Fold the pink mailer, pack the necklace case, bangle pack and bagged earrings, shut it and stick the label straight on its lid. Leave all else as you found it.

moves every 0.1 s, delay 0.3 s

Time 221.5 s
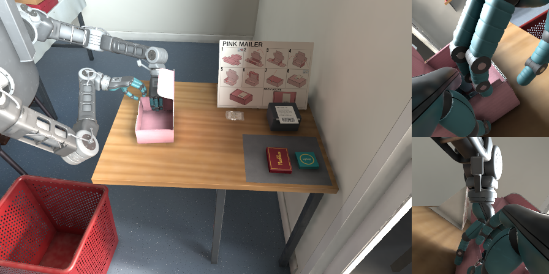C545 R427697513561579501579439504036t515521625i521573625m504572625r488573622e391688422 L445711513500600505496495600016t516466624i521435625m504435625r488437621e369664575

hold
hold
R496503499500498500500
R493505499501496500500
R494507499
R498507500501499500500
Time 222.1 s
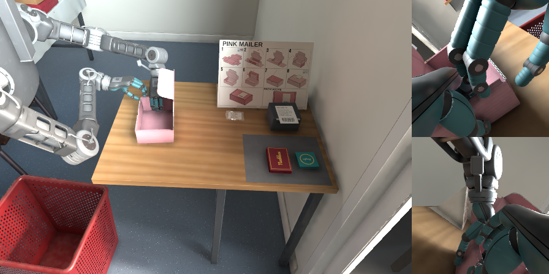C545 R427697513561579502579439505036t515521625i521573625m504572625r488573622e391688421 L445711513500600505496495600016t516466624i521435625m504435625r488437621e369664575

R500507501
R500508500
R500511500
R501513500m500497501
R502515499
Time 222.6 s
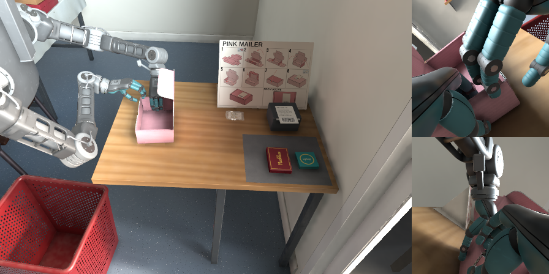C545 R426700514562578505578438506037t515521625i521573625m504575625r488573622e390689420 L445711513500600505496495600016t516466624i521435625m505435625r488437621e369664575

R502516498m500494501 Lt499495499r500499500
R503516497m500492501
Rm501490501
Rm501488502 Lt500495498i500502500
Rm501487502
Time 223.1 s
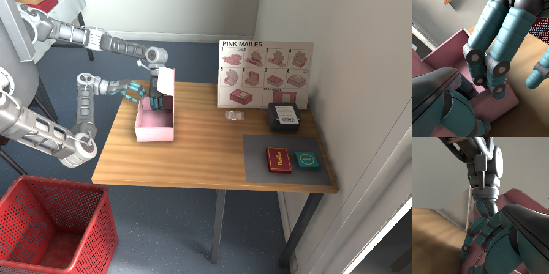C545 R425701514564577505577436506040t515521625i521573625m503579624r488573622e390689420 L445711513500600505495495600014t515465624i521436625m505436625r488437621e369664575

Rm501486501 Lt501494498
Rm501485500 Lt501491497i500503499m500501500
Rm501484500 Lt502482494i500508498m500504499r500501500
Rm501484500 Lt504472488i499514495m500507498r500502500
Rm501483499 Lt504472487m500507497
Rm502483499 Lt503472487i499514494r500502499
Rm502482498 Li500514495m500507497r500503499
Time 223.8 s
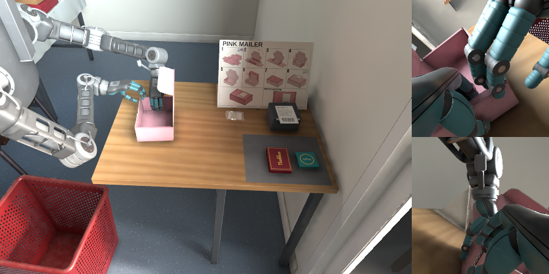C545 R425701514564576505576435505039t515521625i521573625m503577626r488573622e390689420 L445711513500600505495494600012t515464624i521438625m505437624r488437621e369664575

Rm502481498 L500499497
Lr500501500
R503512497m500480497
R503510497
R503509497m500480496
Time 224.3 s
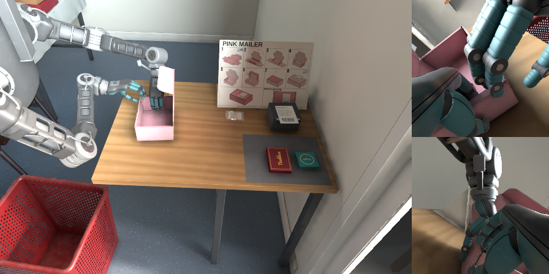C545 R425701514565576505576435505038t515521625i521573625m505576626r488573622e390689420 L445711513500600505496495600010t515463623i521438624m504438624r488439620e368664575

R502509497
Rm501482495
Lt503476489i499512495m500506498r500502500
Rm501484495
Rm501485495
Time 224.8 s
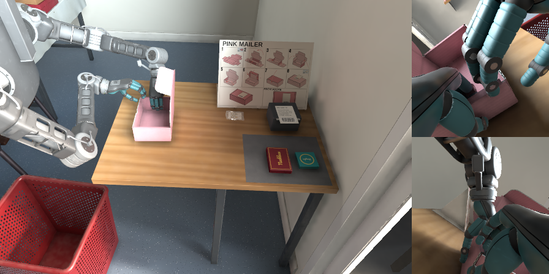C545 R426700514564577505577436505036t515521625i521573625m504571626r488573622e390689420 L445711513500600506496494600005t515460622i521441624m504440624r488439620e368664575

R499510499 Lt503479491i500511496r500503499
R499509499 Lt503483493i500508497m500504498r500502499
R498508499m501486496 Lt502486495i500506498m500503499
Lt502488496i500505499m500502499r500501500
R498507499 Lt502489496i500504499
Rm501487496 Lt502490497i500503499
Lt501491497m500502500
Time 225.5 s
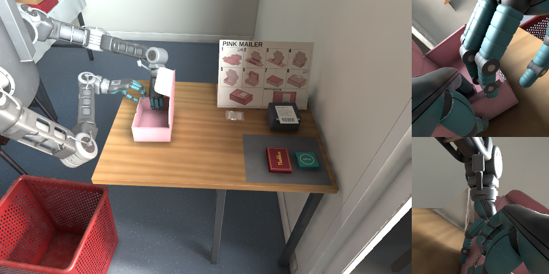C545 R426700514563577505577437506035t515521625i521573625m504571626r488573622e390689420 L445711513500600505496495600005t515460623i521441624m504440624r488440621e368664575

R498508499 Lt501492497i500502499
R498510499m501488496
R498512499 Lt501493497m500501499
R498513499 Lt501492498m500502499
R499514499m500487496
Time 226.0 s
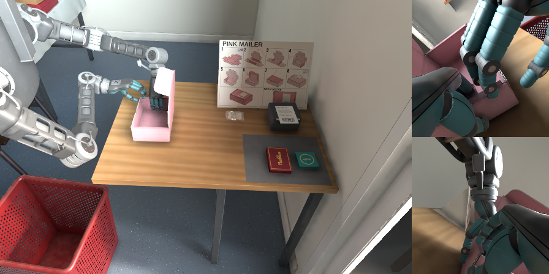C545 R426700514563578505577437506036t515521625i521573625m504571625r488573622e390689420 L445711513500600505496495600006t515461623i521440624m504440625r488439621e368664575

hold
R499514498m500486497
R499514497
R499514497m500485498
hold
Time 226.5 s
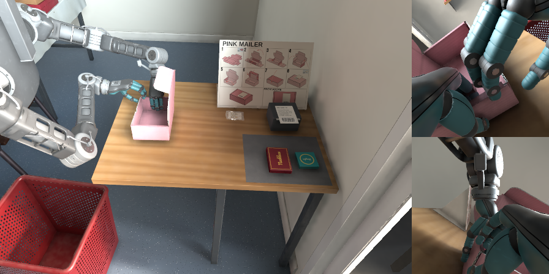C545 R426701514563577505577436506037t515521625i521573625m505573624r488573622e390689420 L445711513500600505496495600007t515461624i521440624m504440624r488439621e369664575

Rm500484498
Rm500483498
hold
Rm501482498
R500508497 Li500502500
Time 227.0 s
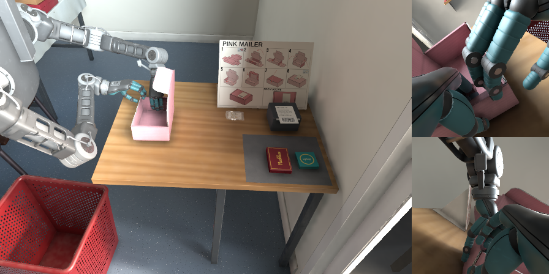C545 R426701514564577505577436506037t515521625i521573625m504575624r488573622e390689420 L445711513500600505496495600007t515461624i521440624m504440624r488440621e369664575

R499501497m501481497 Lr500502499
R499496498
R497491497 Li500503499m500503499
R495485488500504502500 Lt500492497
R495480474500508501500m500501500
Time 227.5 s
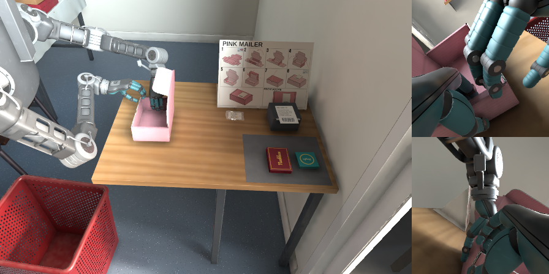C545 R426700513563578504577437506035t515521625i521573625m504570626r488573622e390689420 L445711513500600505496495600007t515461624i521440624m504440624r487439621e369664575

R496484461500508501500m500512502e489510479
R497491452500505500500m500515503e475518466 Lt500493498
R497497447500503500500e467520456
R497500445e476513450
R498501446m500502500e480508448
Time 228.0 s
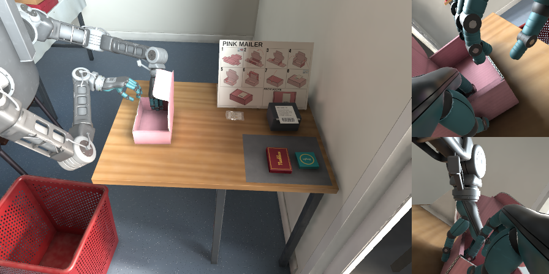C545 R424692501561579499579439499032t515521625i521573625m504564624r488573622e385693411 L445711513500600505496495600006t515461623i521440624m504440625r487439621e369664575

R500502448e480504448
R500504456e484499455
R501507466
R504510476
R505511483
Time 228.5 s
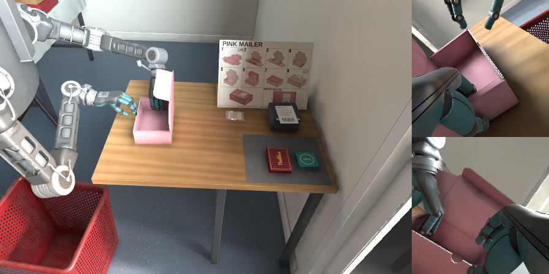C545 R424692473561579499579439498036t515521625i521573625m504572625r488573622e375697385 L445711513500600505496495600006t515461624i521440624m504440625r487440621e369664575

R503508491
hold
hold
hold
hold
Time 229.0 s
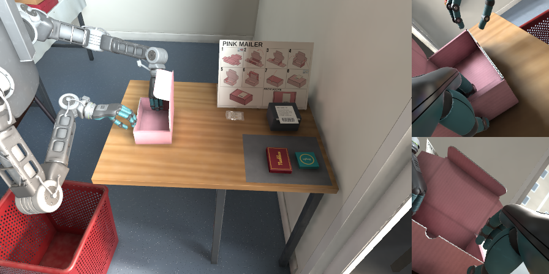C545 R425696464561579498579439498036t515521625i521573625m504572625r488573622e373695375 L445711512500600505496495600006t515461624i521440624m504440625r487440621e369664575

hold
R506501496500496500500
R511503492500492500500
R512504491
R508505494500498499500
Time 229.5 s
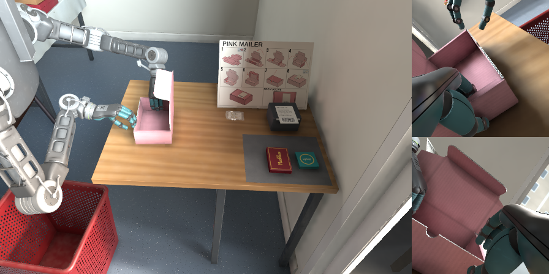C545 R425696464561579499579439498036t515521625i521573625m504572625r488573622e373695376 L445711513500600505496495600006t515461624i521440624m504440625r487440621e369664575

R503507499
R500508500
R499508500
R500508500
R500508500
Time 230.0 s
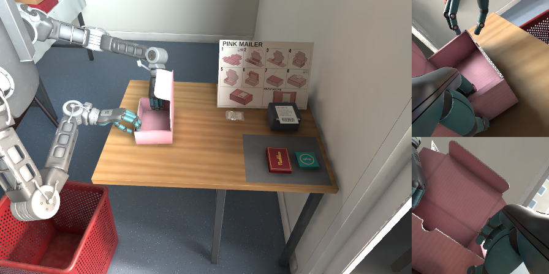C545 R429699461562579503578438504036t515521625i521573625m504572625r488573622e375692368 L445711513500600505496495600006t515461624i521440624m504440625r487440621e369664575

R500510500e502499498
R500512500
R501513500
R502514499m500495502
R502513499
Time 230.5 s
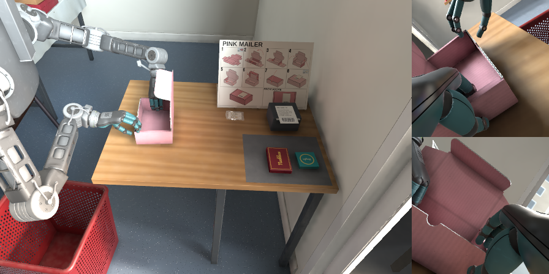C545 R429702461563577503577437503038t515521625i521573625m504576624r488573622e375692368 L445711513500600505496495600006t515461624i521440624m504440625r487440621e369664575

R502513499m500492503
Rm500491503
Rm500490503
Rm501489503
R503512499500499505500m501488502 Lt499495498i499503499
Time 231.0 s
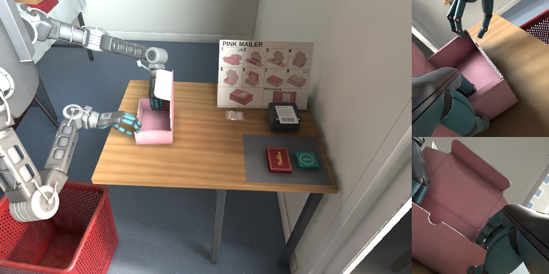C545 R429702461565576502576435503039t515521625i521573625m504577624r488573622e374692368 L445711513500600505496495600006t515461624i521440624m504440625r487440621e369664575

R503507498 Lt500498500i500501500m500501500r500501500
R504501498m501488501 Lt500501500i500499500m500499500r500499500
R504495498m500488500 Lt500503500i501497500m500496500r500496500
R503490496500499505500m500490499 L500498500499500500500t500505500i500495500m500494500r500495500
R505486491499497507500m500494498 L498491499490500500500t500517500i500485500m500487500r500490500
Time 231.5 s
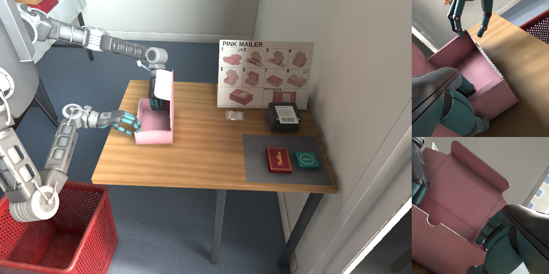C545 R429701461564577502577436504036t515521625i521573625m504573627r488573622e375692368 L445711513500600505496495600007t515461624i521439625m504439625r487440621e369664575

R507483485498494510500m500502499 L495483498480500500500t500515500i500488500m500491500r500491501
R508485485498494510500m500507499 L494480498474499499500t500511500i500495500m500495500r500493501
R507489487498495509500m500508499e510486483 L495480498473499499500
R506493490498495508500e510487486 L496482503473499500500i500502501
R508493491498495507500 L497483509474500500500
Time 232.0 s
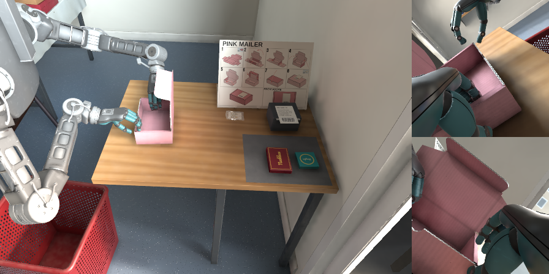C545 R432694456553585504584447511033t515521625i521573625m504567626r488573622e378688362 L443705511501598482495518598036t515477624i521426625m504427625r487429621e363666577

R511493493498495507500 L497485516477500500500
R514493495499495507500 L496484521482500500500
R515494494499496507500 L495481532493500500500e490492513
R514494491498496507500 L495479541504500500500e492480521
R513494490498495507500 L495476547510500500500
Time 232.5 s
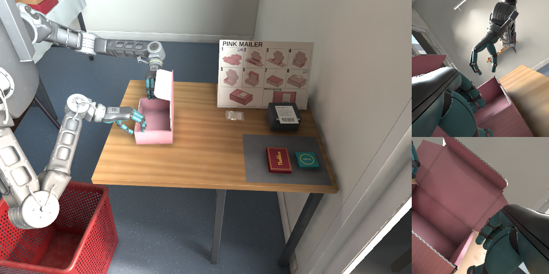C545 R436691452541591505589459521036t515521625i521573625m504572625r488573622e383682356 L441695515503582443496557582036t515478624i521428626m504428625r487428622e355671577

R512494487498495507500 L494477546510499501500
R510495484498496507500 L494479540510496502500
R508495483498496507500 L493483534509493503500
R506495482499496507500 L493486525508487504500
R505495481499496507500 L492489517507482505500
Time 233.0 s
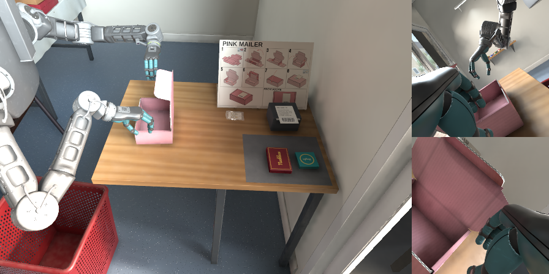C545 R442688446528596505591471529036t515521625i521573625m504572625r488573622e387675350 L438684538503589454493546588036t515478624i521428626m504428625r487428622e350661588

R502496480498495507500 L492492510506479505500
R501496480498495507500 L492493508506477505500e467474517
R502495481498496506500 L492494507506475506500e467467517
R504495482498496506500 L492493506506475506500
R506496483498496507500 L493494506505475506500
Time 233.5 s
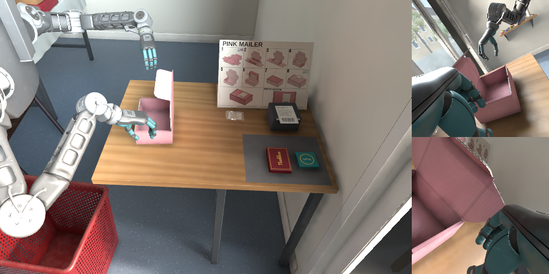C545 R444686436516599503591484538036t515521625i521573625m504572625r488573622e386664340 L434678547508594468461533586036t515478624i521428626m504428625r487428622e336650596

R509496483499496507500e500479488 L493493506505475505500
R510496484499496507500 L493494506506475505500
R509496485498496506500 L493494506506475506500
R505497491499497504500 L494493506506475506500
L493493506506475506500
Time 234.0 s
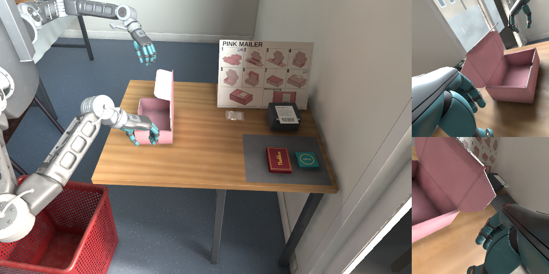C545 R447683427504600501589496545036t515521625i521573625m504572625r488573622e386654334 L430675551510598482424519562036t515478624i521428626m504428625r487428622e323631602

L493494506506475506500
L493493506506475506500
L494493506506475505500
R501500500 L495493506505477505500
L497496504503485503500
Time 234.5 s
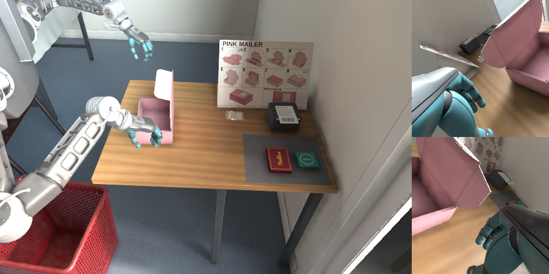C545 R448683425500600500588500547036t515521625i521573625m504572625r488573622e386652333 L426671554504600495403505523036t515478624i521428626m504428625r487428622e319623602

hold
hold
L500500500
hold
Rt500494501i500509500m500504501r500501500
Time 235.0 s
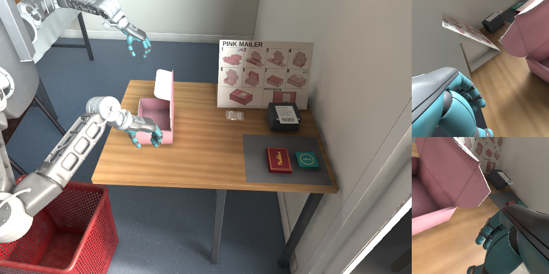C545 R448683425500600500588500547036t515521625i521573625m504572625r488573622e386652333 L424669556500600500400500501036t515478624i521428626m504428625r487428622e321625602

Rt498475500i500528497m499520500r499511500
Rt499459494i500546489m499539494r499528498
Rt500452483i500543485m500545488r500546489
Rm500537484r501544484
Rt500482487i500515490m500520489r501528487
Rt501493494i500507495m500510493r500512493
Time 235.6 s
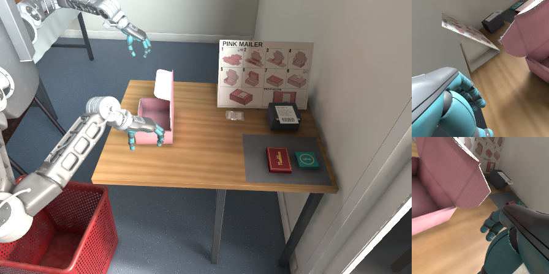C545 R448683425500600500588500547096t514483621i521615617m504608621r487600620e386652333 L424669556500600500400500502036t515478624i521428626m504428625r487428622e321626602

Rt501497496r500506496
R503500498499499500500t501502502i500496503m500498503r500499502
R517501488498495499500t500505504i500498502m500499501
R533502477498490498500t500510507i500495503m500497501
R542501470498488497500t500502501i500499500m500499500
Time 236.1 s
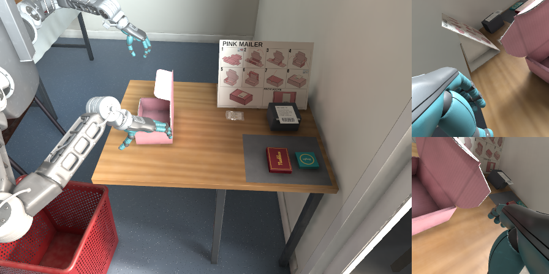C545 R448683425500600500588500547096t515464607i521630607m504629609r488629606e386652333 L424669556500600500400500502036t515478624i521428626m504428625r487428622e321626602

R544501470497487496500t500505503i500495503m500497502r500499500
R543502471497487496500t500497498i500500501m500499502
R543503471497487497500t500501501i500499501m501500500
R543502470497488497500t500497498i500502499m500501500
R543502470497488496500t500498499i500501500m500500501
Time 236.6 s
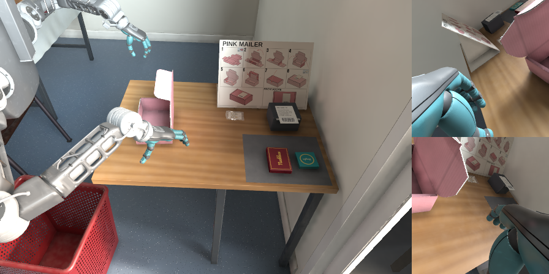C545 R469684411506600496576498565096t515472613i521623612m504625612r488626609e387648332 L424669556500600500400500502036t515478624i521428626m504428625r487428622e321626602

R542502470497487496500
R542503471497487496500
R543502471497487497500
R543502471497487497500
R543502470496487496500
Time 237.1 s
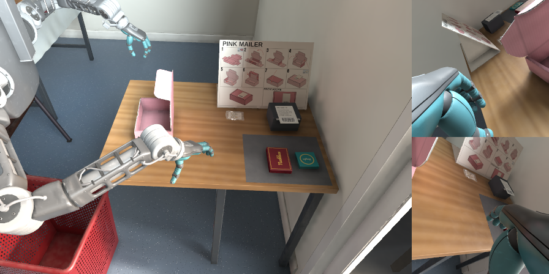C545 R492685396513599494559498581096t515469611i521625611m504626613r488626609e395651338 L424669556500600500400500502036t515478624i521428626m504428625r487428622e321626602

R542503470496488496500
R539502472497489497500
R536502475497489497500
R527501481497492497500
R513501491
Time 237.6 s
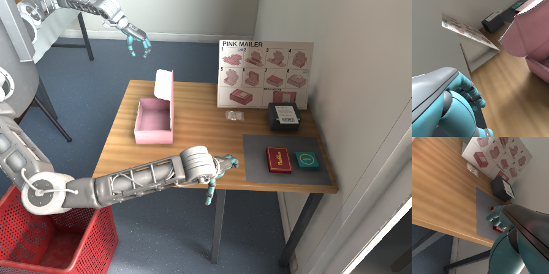C545 R515686382520598493539499592096t515469611i521625612m504626613r488626609e411650353 L424669556500600500400500502036t515478624i521428626m504428625r487428622e321626602

hold
hold
R500500499500500500500
hold
R500500500
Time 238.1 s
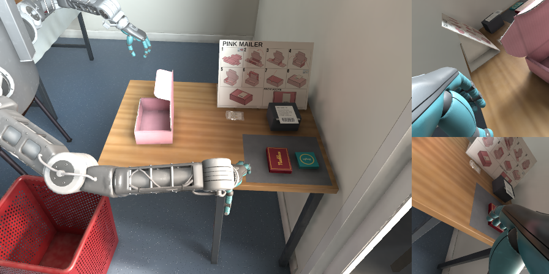C545 R522686377523597492532500595096t515469611i521625612m504626613r488626609e418645360 L424669556500600500400500502036t515478624i521428626m504428625r487428622e321626602

B504499504
B514496515
B529493531
B543489545
R505497502 B553485555
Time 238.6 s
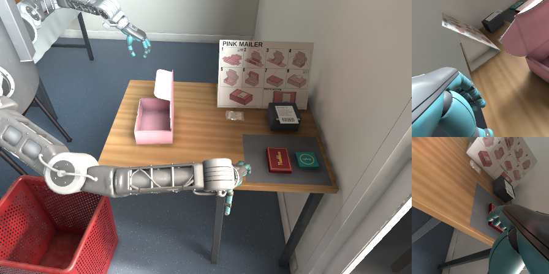C545 R523687378523597492531500595096t515469611i521625612m504626613r488626609e419645361 L424670556500600500400500501036t515478624i521428626m504428625r487428622e321626602

B556482559
B554480558
B547480552
B536483541
B522489526
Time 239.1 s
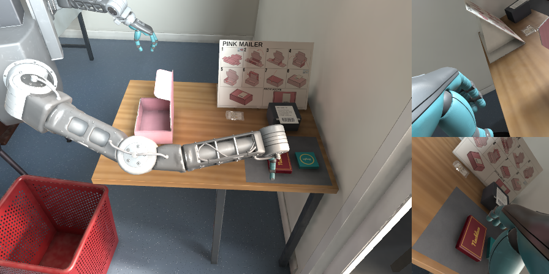C545 R564686417524597497512500599096t515469611i521625612m504626613r488626609e466645380 L432669572500600500402500481036t515478624i521428626m504428625r487428622e321625596

hold
hold
hold
hold
hold
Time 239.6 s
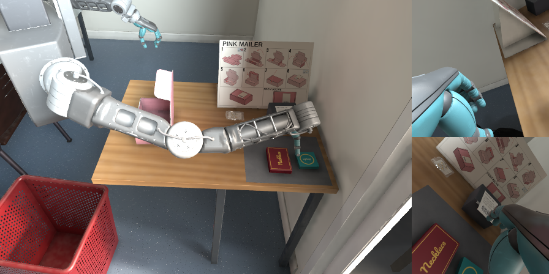C545 R578686434524597499504500600096t515469611i521625612m504626613r488626609e484645389 L433669578500600500404500473036t515478624i521428626m504428625r487428622e321626592

hold
hold
hold
hold
R499509503
